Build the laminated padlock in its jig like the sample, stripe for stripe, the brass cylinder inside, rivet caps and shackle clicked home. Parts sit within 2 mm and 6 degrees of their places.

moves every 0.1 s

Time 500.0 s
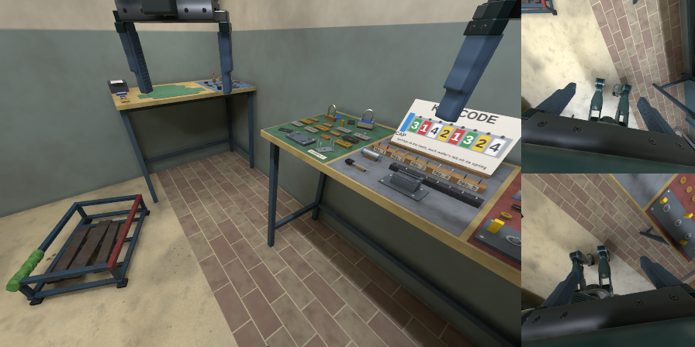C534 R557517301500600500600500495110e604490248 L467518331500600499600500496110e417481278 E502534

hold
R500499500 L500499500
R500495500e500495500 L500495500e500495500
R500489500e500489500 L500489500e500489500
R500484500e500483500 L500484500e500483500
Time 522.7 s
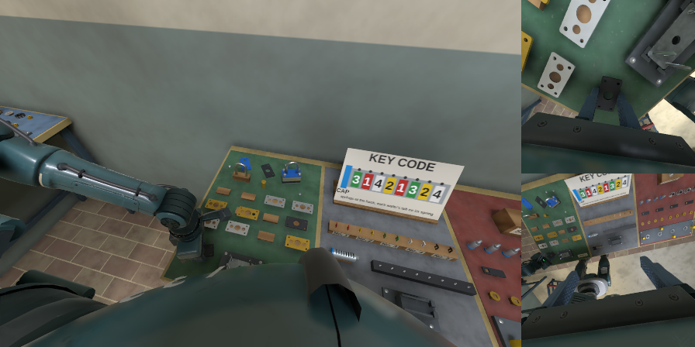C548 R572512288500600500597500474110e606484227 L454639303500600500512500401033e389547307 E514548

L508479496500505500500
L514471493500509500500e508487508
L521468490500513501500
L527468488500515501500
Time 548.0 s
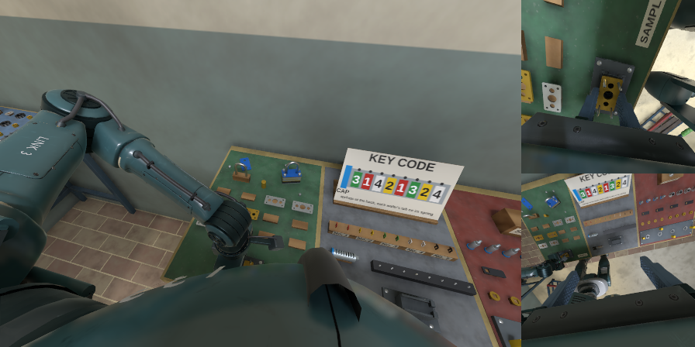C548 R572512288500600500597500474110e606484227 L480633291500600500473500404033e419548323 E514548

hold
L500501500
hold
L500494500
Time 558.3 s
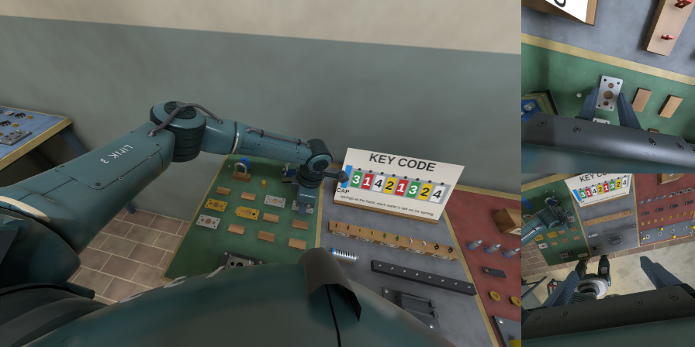C548 R572512288500600500597500474110e606484227 L526638337500600500474500403033e459553322 E514548

hold
L497497497
L492492492
L484487484
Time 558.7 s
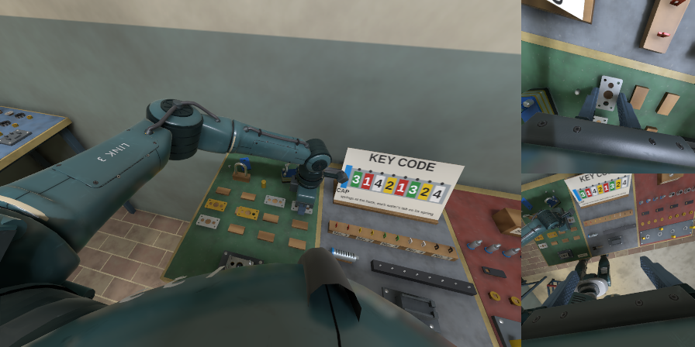C548 R572512288500600500597500474110e606484227 L525636335500600500474500403033e456552323 E514548

L475485475
L468486469e467482507
L465487465
L464487464
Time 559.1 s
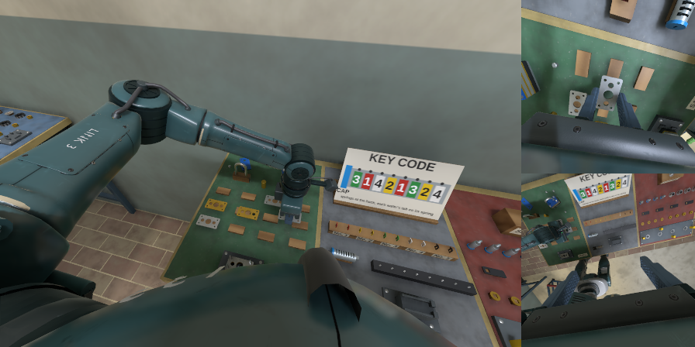C548 R572512288500600500597500474110e606484227 L514631325501600500474500403033e443545326 E514548

L464487464
L464488464500501501500
L464488464
L464490464e473490497
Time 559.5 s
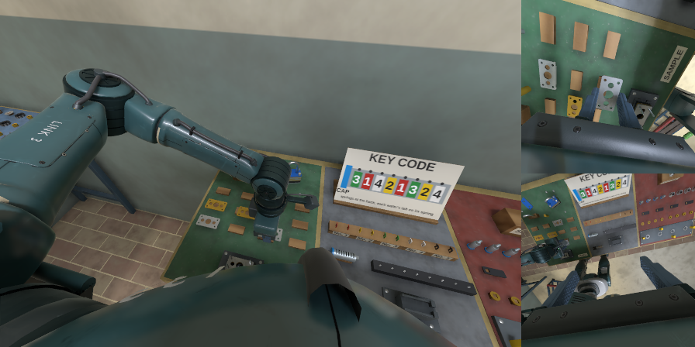C548 R572512288500600500597500474110e606484227 L497624308500600500474501404033e430541326 E514548

L464494464
L466499466
L470503470
L480504479
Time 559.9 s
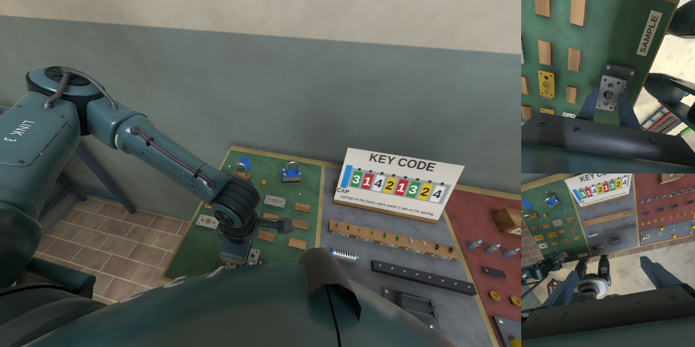C548 R572512288500600500597500474110e606484227 L483623294500600500474500404033e420541324 E514548

L491502490
hold
hold
hold
hold
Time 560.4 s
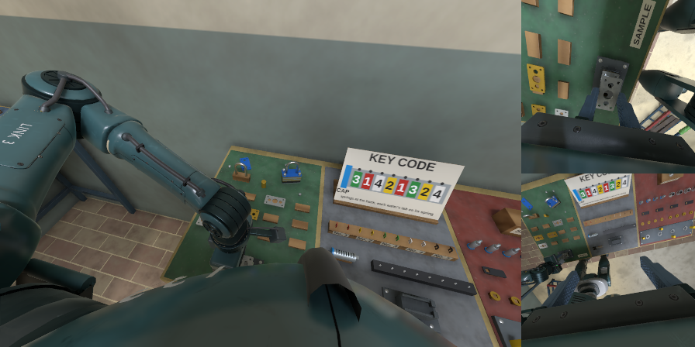C548 R572512288500600500597500474110e606484227 L480623291500600500474500404033e418541324 E514548

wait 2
L500503501
L499506502
L499507501
L500507500
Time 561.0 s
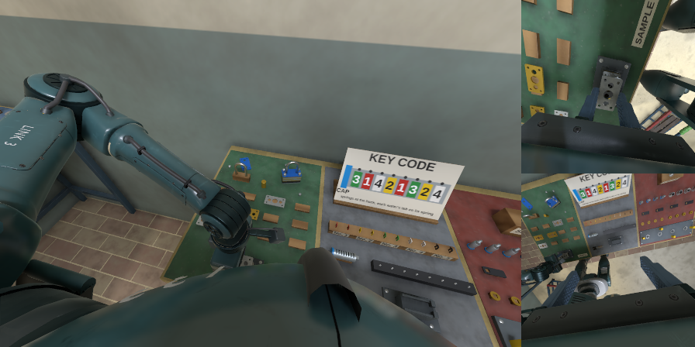C548 R572512288500600500597500474110e606484227 L480625292500600500474500404033e418542324 E514548

L501510500
L501513500
L500512500
L500509500
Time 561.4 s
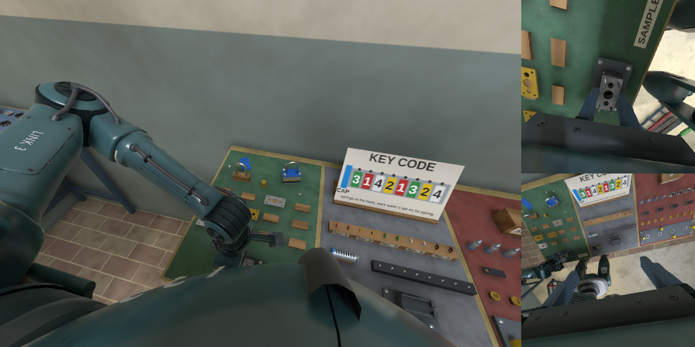C548 R572512288500600500597500474110e606484227 L480630291500600500474500404033e419546323 E514548

L500505500
hold
hold
L500500500500501500513
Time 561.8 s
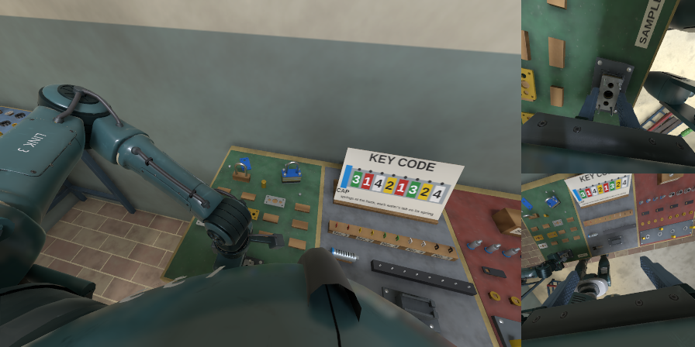C548 R572512288500600500597500474110e606484227 L480631291500600500473500404033e419546323 E514548

hold
L500500500500500500500
hold
L500493501
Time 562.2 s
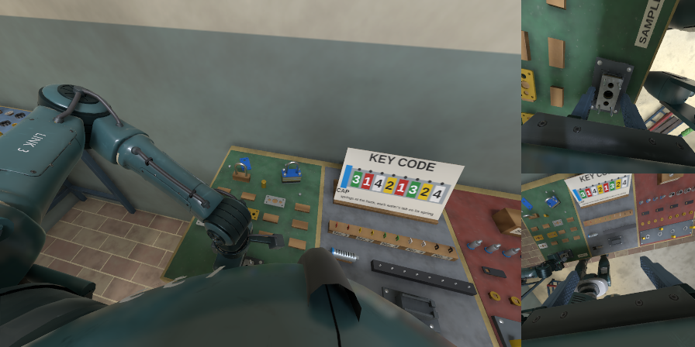C548 R572512288500600500597500474110e606484227 L480631291500600500473500404046e419546323 E514548

L500481504
L501474514
L502474530e491474498
L504484543
